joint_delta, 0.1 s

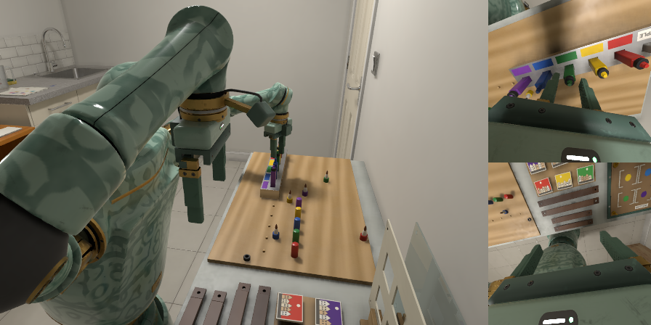R joints 157 39 -87 106 -96 141 -158, 378 -164 341, 0 0 -100, 0 -100 0, 110. L joints 132 92 -96 107 145 -135 37, 424 506 118, 1 0 -100, 49 87 0, 38. Torso joints 160. Base. Camera 512 -562 590, -18 88 -43, 98 19 -1

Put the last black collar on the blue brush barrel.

L501498503498505494504500 B500500500
